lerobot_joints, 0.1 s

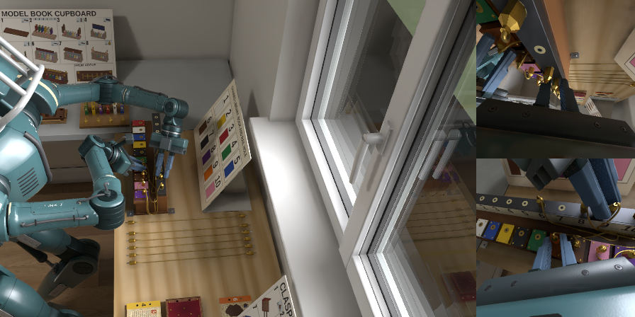R joints 84 -14 -103 98 -144 75 -89, 366 225 89, 59 40 -70, 56 -83 -1, 17. L joints 50 50 -45 96 104 -88 -66, 444 176 112, -15 -63 -76, 97 -24 1, 17. Torso joints 295. Base. Camera 591 -1016 1349, 5 72 -69, 100 1 8
{"right_j1.pos": 84.0, "right_j2.pos": -13.9, "right_j3.pos": -103.4, "right_j4.pos": 98.4, "right_j5.pos": -144.2, "right_j6.pos": 74.8, "right_j7.pos": -88.8, "right_grip.pos": 16, "left_j1.pos": 50.2, "left_j2.pos": 49.5, "left_j3.pos": -45.1, "left_j4.pos": 96.3, "left_j5.pos": 103.8, "left_j6.pos": -87.9, "left_j7.pos": -66.1, "left_grip.pos": 15, "t1.pos": 295.0, "forward.pos": 0.0, "left.pos": 0.0, "turn_left.pos": 0.0}

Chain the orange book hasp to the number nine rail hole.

{"right_j1.pos": 84.4, "right_j2.pos": -13.7, "right_j3.pos": -102.9, "right_j4.pos": 99.1, "right_j5.pos": -143.7, "right_j6.pos": 75.2, "right_j7.pos": -88.7, "right_grip.pos": 16, "left_j1.pos": 50.6, "left_j2.pos": 49.7, "left_j3.pos": -44.9, "left_j4.pos": 96.3, "left_j5.pos": 104.0, "left_j6.pos": -88.4, "left_j7.pos": -66.0, "left_grip.pos": 23, "t1.pos": 295.2, "forward.pos": 0.0, "left.pos": 0.0, "turn_left.pos": 0.0}
